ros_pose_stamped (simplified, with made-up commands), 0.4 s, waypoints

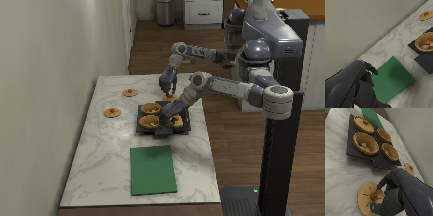R 407 -218 31, 0 0 -100, 55 84 0, 21, tips 15 21 125, 16 72 125, 6 43 74, -10 40 66, -21 39 60. L 403 297 153, 0 0 -100, -100 -1 0, 55, tips 15 1 125, 15 -94 125, 6 -43 74, -10 -40 66, -21 -39 59. Base. Camera 408 1669 1021, 2 -87 -49, -100 -1 -3
right_pose: {position: {x: 0.4072, y: -0.2183, z: 0.0314}, orientation: {x: 0.286, y: 0.958, z: 0.001, w: 0.001}}
right_gripper: {position: 0.0213}
right_thumb: {thumb_x: 0.0152, thumb_y: 0.0214, thumb_z: 0.1248}
right_index: {index_x: 0.0155, index_y: 0.0721, index_z: 0.1250}
right_middle: {middle_x: 0.0063, middle_y: 0.0433, middle_z: 0.0743}
right_ring: {ring_x: -0.0098, ring_y: 0.0404, ring_z: 0.0660}
right_little: {little_x: -0.0209, little_y: 0.0393, little_z: 0.0597}
left_pose: {position: {x: 0.4034, y: 0.2970, z: 0.1527}, orientation: {x: 0.710, y: -0.704, z: 0.001, w: 0.001}}
left_gripper: {position: 0.0546}
left_thumb: {thumb_x: 0.0151, thumb_y: 0.0008, thumb_z: 0.1246}
left_index: {index_x: 0.0149, index_y: -0.0943, index_z: 0.1251}
left_middle: {middle_x: 0.0064, middle_y: -0.0433, middle_z: 0.0743}
left_ring: {ring_x: -0.0103, ring_y: -0.0403, ring_z: 0.0663}
left_little: {little_x: -0.0215, little_y: -0.0387, little_z: 0.0593}
base: {forward: 0.0000, left: 0.0000, turn_left: 0.000}

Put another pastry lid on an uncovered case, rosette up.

right_pose: {position: {x: 0.4072, y: -0.2181, z: 0.0249}, orientation: {x: 0.286, y: 0.958, z: 0.001, w: 0.001}}
right_gripper: {position: 0.0189}
right_thumb: {thumb_x: 0.0153, thumb_y: 0.0264, thumb_z: 0.1244}
right_index: {index_x: 0.0155, index_y: 0.0687, index_z: 0.1250}
right_middle: {middle_x: 0.0062, middle_y: 0.0435, middle_z: 0.0747}
right_little: {little_x: -0.0212, little_y: 0.0395, little_z: 0.0596}
left_pose: {position: {x: 0.4034, y: 0.2970, z: 0.1528}, orientation: {x: 0.710, y: -0.704, z: 0.001, w: 0.001}}
left_gripper: {position: 0.0551}
left_thumb: {thumb_x: 0.0152, thumb_y: 0.0008, thumb_z: 0.1239}
left_index: {index_x: 0.0150, index_y: -0.0944, index_z: 0.1250}
left_middle: {middle_x: 0.0064, middle_y: -0.0434, middle_z: 0.0737}
left_ring: {ring_x: -0.0104, ring_y: -0.0404, ring_z: 0.0665}
left_little: {little_x: -0.0211, little_y: -0.0388, little_z: 0.0591}
base: {forward: 0.0000, left: -0.0001, turn_left: 0.000}
